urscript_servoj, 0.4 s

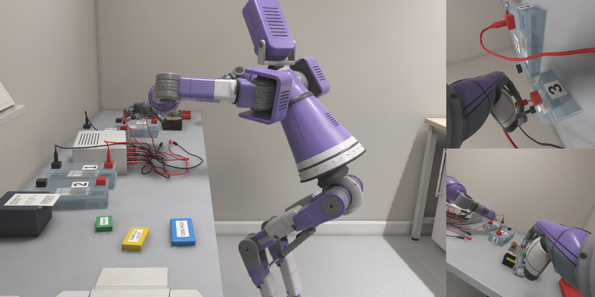R joints 89 61 -41 79 125 -60 -40, 600 -263 152, 11 55 -83, 66 58 48, 10, tips 17 29 107, 18 65 108, 7 44 74, -10 40 66. L joints 130 40 -115 97 9 -59 29, 713 216 104, 65 66 -37, -71 70 -1, 0, tips 18 -35 106, 19 -56 107, 6 -45 63, -10 -43 56. Torso joints 315. Base. Camera -608 1590 518, 49 -83 -27, -85 -52 4
servoj([1.5498, 1.0570, -0.7094, 1.3728, 2.1771, -1.0546, -0.7010]) # right
rq_move(229) # right
set_thumb([0.017, 0.029, 0.107]) # right
set_index([0.018, 0.065, 0.108]) # right
set_middle([0.007, 0.044, 0.074]) # right
set_ring([-0.010, 0.040, 0.066]) # right
servoj([2.2645, 0.6909, -2.0065, 1.6972, 0.1657, -1.0299, 0.5092]) # left
rq_move(254) # left
set_thumb([0.018, -0.035, 0.106]) # left
set_index([0.019, -0.056, 0.107]) # left
set_middle([0.006, -0.045, 0.063]) # left
set_ring([-0.010, -0.043, 0.056]) # left
set_torso([0.315])
set_base([0.000, 0.000, 0.0000])

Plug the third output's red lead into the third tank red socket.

servoj([1.5535, 1.0572, -0.7091, 1.3728, 2.1765, -1.0563, -0.6983]) # right
set_index([0.018, 0.064, 0.108]) # right
servoj([2.2779, 0.6892, -2.0287, 1.7012, 0.1655, -1.0287, 0.5253]) # left
set_thumb([0.022, -0.057, 0.092]) # left
set_index([0.024, -0.036, 0.092]) # left
set_middle([0.006, -0.044, 0.063]) # left
set_ring([-0.010, -0.043, 0.057]) # left
set_torso([0.313])
